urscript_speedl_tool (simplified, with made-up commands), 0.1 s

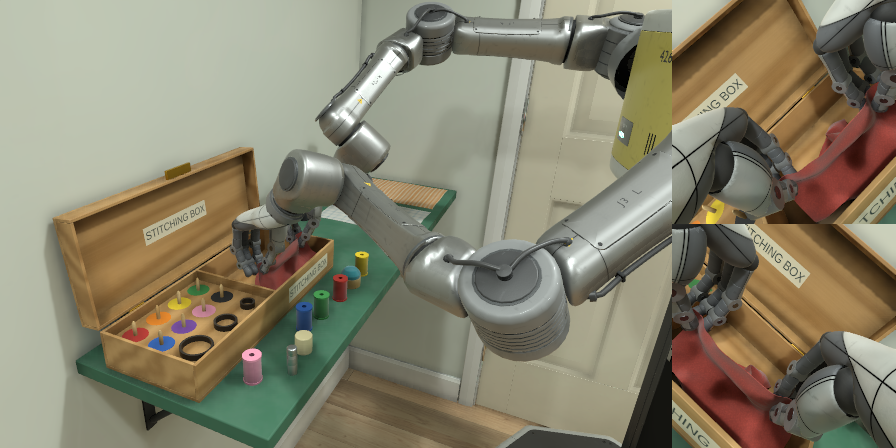R -63 426 912, -7 100 2, -97 -7 23, 0, tips 18 48 133, 25 60 136, 6 58 135, -11 53 131. L -121 421 787, -6 100 4, 79 7 -60, 0, tips 18 -48 132, 24 -63 135, 6 -59 135, -11 -57 131. Base. Camera 498, 1 39 92, 100 -3 0

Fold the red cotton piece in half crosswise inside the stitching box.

right: speedl(in_tool([-0.011, 0.056, 0.051, 0.11, 0.00, 0.00]), a=5)
right: rq_move(255)
right: set_thumb([0.000, 0.000, 0.000])
right: set_index([0.000, 0.000, 0.000])
right: set_middle([0.000, 0.000, 0.000])
right: set_ring([0.000, 0.000, 0.000])
left: speedl(in_tool([-0.013, -0.058, 0.051, -0.08, -0.01, 0.00]), a=5)
left: rq_move(255)
left: set_thumb([0.000, 0.000, 0.000])
left: set_index([0.000, 0.000, 0.000])
left: set_middle([0.000, 0.000, 0.000])
left: set_ring([0.000, 0.000, 0.000])
set_base([0.000, 0.000, 0.00])
